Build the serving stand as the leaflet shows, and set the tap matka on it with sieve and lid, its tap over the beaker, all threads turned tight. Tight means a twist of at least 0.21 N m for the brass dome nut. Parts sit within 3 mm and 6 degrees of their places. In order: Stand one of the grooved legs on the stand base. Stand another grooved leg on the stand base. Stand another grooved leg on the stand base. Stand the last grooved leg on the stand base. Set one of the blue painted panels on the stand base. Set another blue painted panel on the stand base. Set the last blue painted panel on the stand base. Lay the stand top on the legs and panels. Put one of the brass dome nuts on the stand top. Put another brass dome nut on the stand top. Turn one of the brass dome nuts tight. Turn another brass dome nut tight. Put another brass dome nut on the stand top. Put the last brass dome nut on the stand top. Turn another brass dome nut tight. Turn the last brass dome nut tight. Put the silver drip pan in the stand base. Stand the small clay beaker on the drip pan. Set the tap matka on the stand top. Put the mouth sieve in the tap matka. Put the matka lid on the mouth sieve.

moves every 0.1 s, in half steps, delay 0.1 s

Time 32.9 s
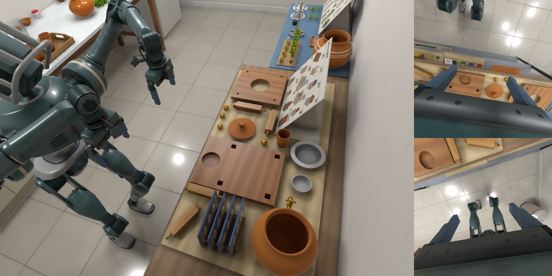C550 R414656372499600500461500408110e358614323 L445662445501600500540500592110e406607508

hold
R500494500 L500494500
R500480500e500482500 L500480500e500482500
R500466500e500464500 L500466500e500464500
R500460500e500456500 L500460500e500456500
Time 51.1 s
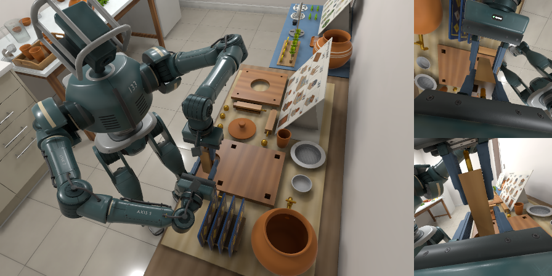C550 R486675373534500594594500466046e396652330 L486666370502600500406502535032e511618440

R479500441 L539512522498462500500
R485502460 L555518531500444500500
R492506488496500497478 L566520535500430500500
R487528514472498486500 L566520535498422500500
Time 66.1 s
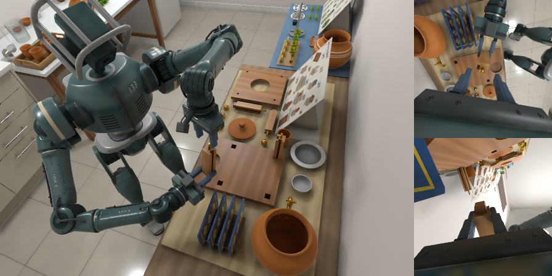C550 R488686372571504571429498571032e374688332 L488646370501600499430501571049e506609441

hold
hold
L504520501497502504500
L506542501495502505500
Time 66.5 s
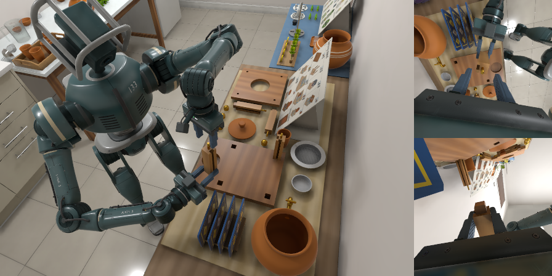C550 R489685373571500571429500571032e375690333 L488646370501600499430501571049e506609441

R502500500 L504564501
L498574500498500502500
L496568499
L500550500
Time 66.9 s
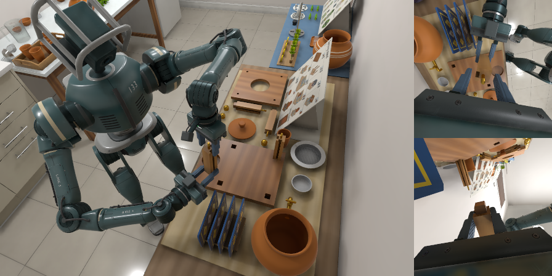C550 R489685373571500571429500571032e375690333 L488658370498600497431501572049e511615443

L500536500
L498528500e502504500
L498516500
L498504500500500500460
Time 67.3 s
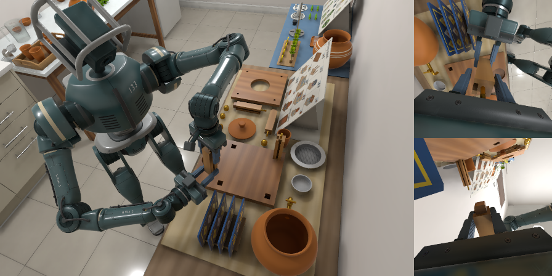C550 R489685373571500571429500571032e375690333 L488667370498600497430501572049e512619443

L500500500500500500460
L500500500500500500460
L500500500500500500461
hold
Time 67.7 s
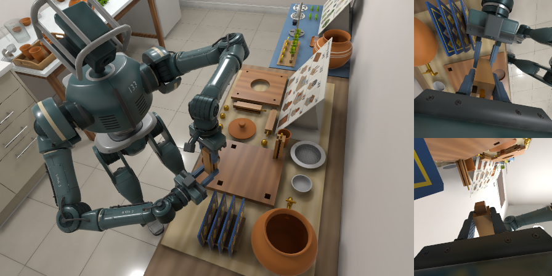C550 R489685373571500571429500571032e375690333 L488668370498600496430501572032e512618443

hold
R500500500500500500514
hold
hold
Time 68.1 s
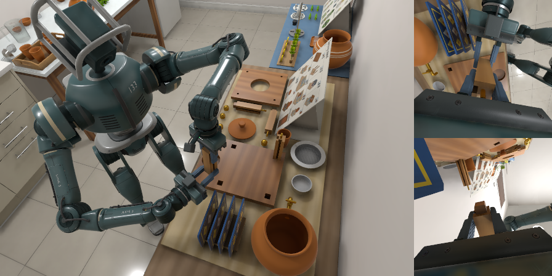C550 R489685373571500571429500571037e375690333 L488668370498600497430501572032e512618443

hold
R498500500
R488500489
R476500475 L504500499500498500500
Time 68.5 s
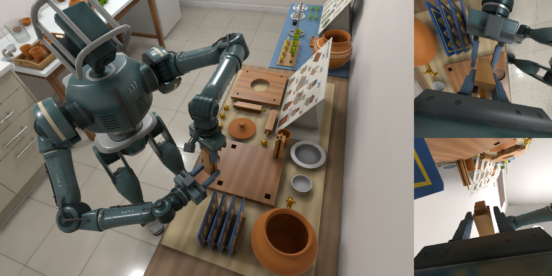C550 R489685372571500571429500571046e375690333 L488668370498600497430501572032e512618443

R461500462 L523508496502482500500
R448500451497500504500 L544518494502462502500
R435502449477500522500e438434453 L563526492502442502500
R422504450457498543500 L573530490502426500500
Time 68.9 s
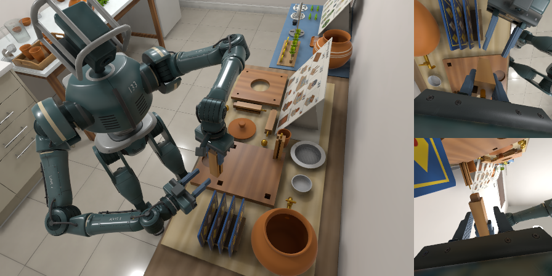C550 R480686363571504570430500571046e367689331 L494671369498600497418500557032e513620443

R420506452447500553500 L574528488502420498500
R424510452444500556500 L570528487502420498500
R428508453444500556500 L567528489502420500500e500506492
R428506453444500556500 L567526491502420500500e498504489
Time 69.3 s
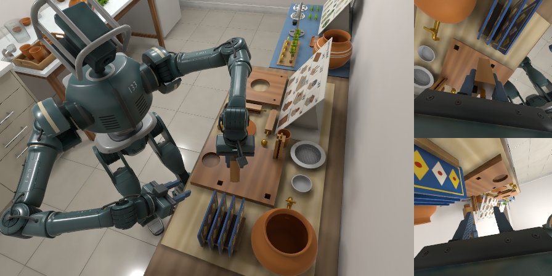C550 R463687353559556558429501571046e356662320 L510677366499600498400499501032e514623443

R426504453444500556500 L567526491502418500500
R422502450446500557500 L567530491502418498500
R421500448447500555500 L567534489502420498500
R421496448449500553500 L565538490500420498500
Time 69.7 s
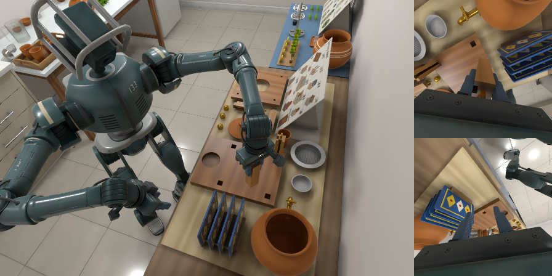C550 R446688342527592527430500571046e356642319 L525683364500600499418499443032e513625440

R433494458459500543500e512446511 L561550491500422498500
R451494470472498529500 L556558493500428498500
R474498485487498516500 L536556495500450500500
R493500497 L513548498500476500500
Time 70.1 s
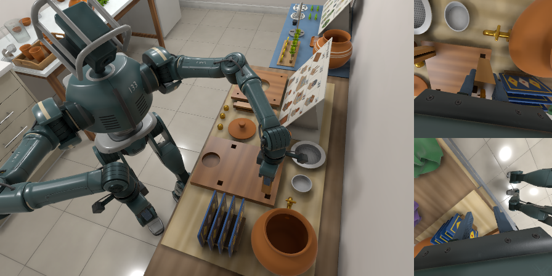C550 R433686333501600500430501571046e358631321 L537694363500600499460500408032e513631434

L500528498
L498508500
hold
hold
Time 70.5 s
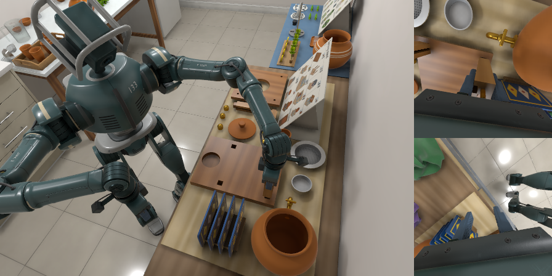C550 R433686333500600500429500571046e358630321 L538700362500600499465500406032e513635433

hold
hold
L500498500
hold
L500498500
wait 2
L502500500
L502504500
L502510500
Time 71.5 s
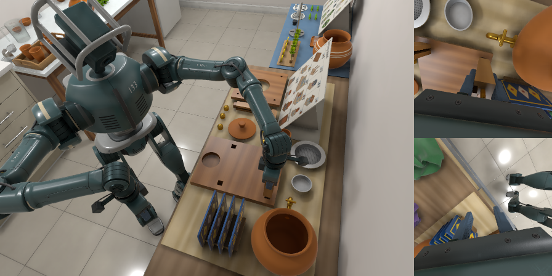C550 R433686333500600500429500571046e358630321 L538700362500600499465499406032e513635433

L500512500
L500514500
L500516500
L500516500502500500500
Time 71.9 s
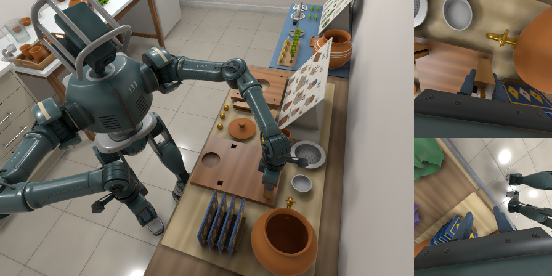C550 R433686333500600500429500571046e358630321 L538702362500600499465499406032e513636433

L500516500
L498516500
L498514500
L500508500
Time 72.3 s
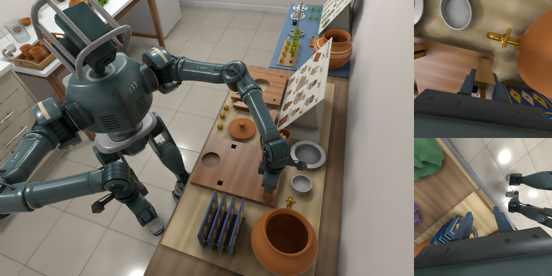C550 R433686333500600500429500571046e358630321 L538706362500600500465500406032e513638432

L500504500
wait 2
L500502500
L500500500500500500514
L500498500
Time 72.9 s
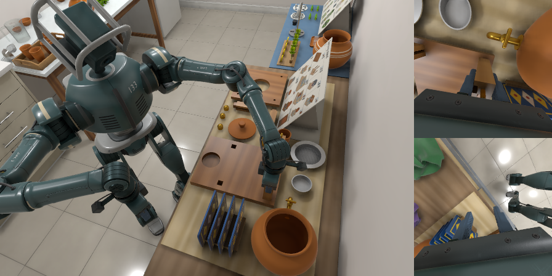C550 R433686333500600500429500571046e358630321 L538706362500600500465500406032e513638432

hold
hold
R496498499500500500503 L500496500
R483494493500502500500 L500476500
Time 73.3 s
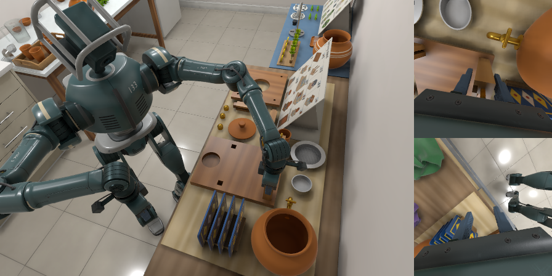C550 R433686333500600500429500571046e358630321 L538706362500600500465500406046e513638432

R462486484500506500500 L500450500
R439478478500510500500 L500420500e493460503
R422472471500512500500 L494402499500502500500e489450504
R409466466500516500500 L456416494500512500500
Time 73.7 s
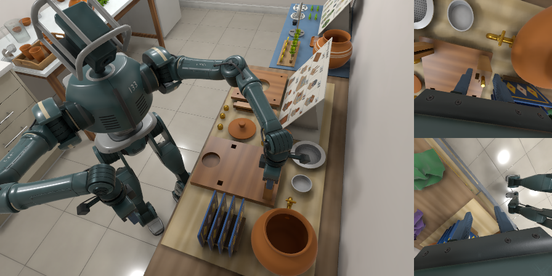C550 R423683330500600500433500574049e350630321 L538693362500600500465500406046e513633433

R401464462500518500500 L414446489500522500500
R401464462500518502500 L390480489500530498500
R401466462500520502500 L382502487500534500500
R401466462500520502500 L378516486500536502500
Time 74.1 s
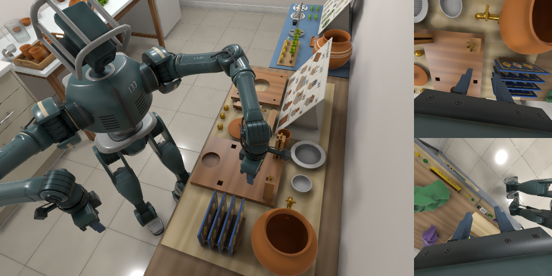C550 R402675322500600500444500583049e330632325 L520684360501600500449500414046e511624435

R402464460500518502500 L376522486500536502500
R409466464500516502500 L376528486500538500500
R421472468500514500500 L380532487500538500500e477496463
R439478476500510500500 L389546486500538500500e474504456
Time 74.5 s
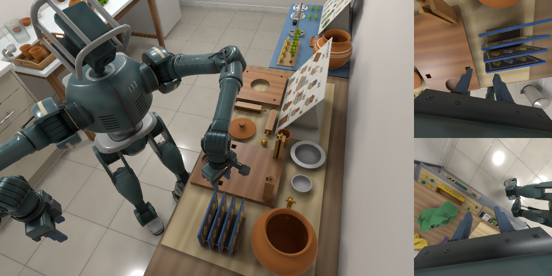C550 R382668314500600500455500589049e314636332 L493689357501600499427500431046e509623431

R458484484 L396560488500536502500e475516452
R481494492500502502500 L418576492500530502500
R494498497 L442584495500526502500
R500500500 L468572498500520502500
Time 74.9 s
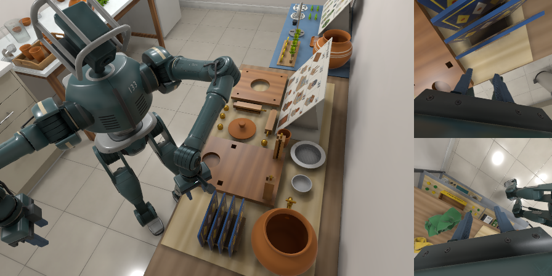C550 R374665311500600500458500591049e309638335 L473703355501600499412501452046e503626422

L486552499500512500500
L496528499
L500508498500502500500
L502500500
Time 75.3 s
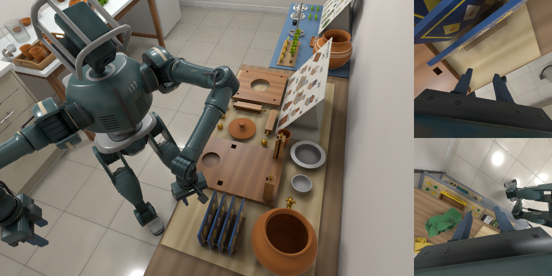C550 R374665311500600500458500591049e309638335 L470713354501600499409501459046e502632417

hold
B500500501
B498503509
B494510523
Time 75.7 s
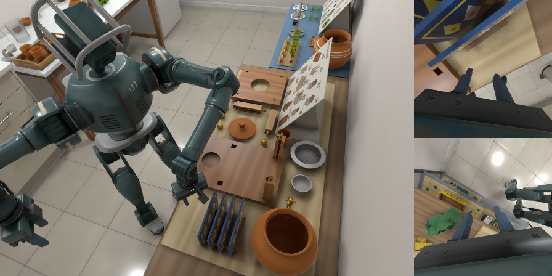C550 R375665311500600500458500591049e309638335 L470713355501600500409501459046e502632418

B489517540
B485522554
B482526563
B481528567
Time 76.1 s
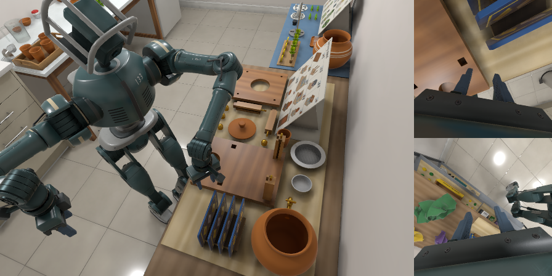C550 R395665319500600500447500585049e323638334 L484712375501600500415501447046e506632437

B481528567
B482525563
B484522555
B488517542
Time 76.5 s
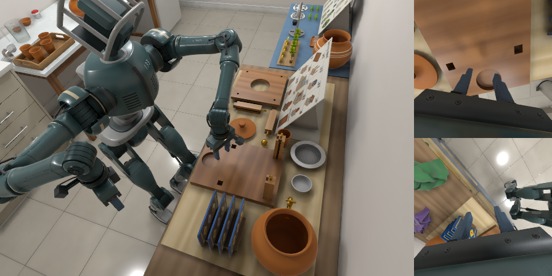C550 R422665335500600500431500573049e350638336 L499712408501600500427500432046e509632474

B493511527
B498504512
B502504510
B504511522
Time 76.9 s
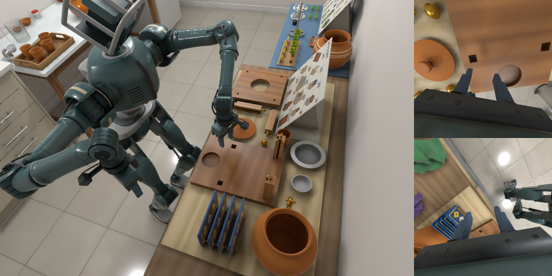C550 R431665342500600499426500567049e361638339 L502712420501600500432500427046e507632490

B504519540
B505526554
B506531562
B506533567
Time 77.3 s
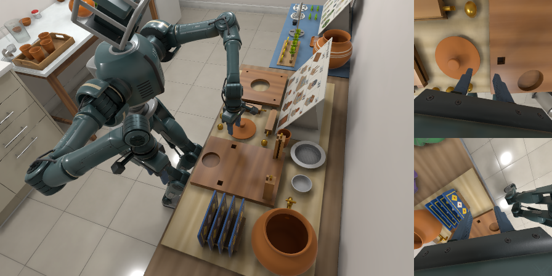C550 R453665354500600500418500557049e380638341 L514712440501600500442501419046e509632507

B505533567
B505530563
B505526554
B504520542
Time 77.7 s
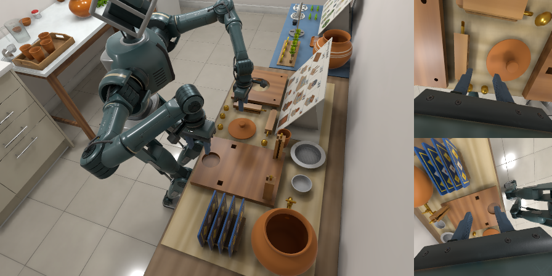C550 R483665379500600499409500540049e414638352 L525712475501600500459500409046e508632540

B503513527
B501505512
hold
hold
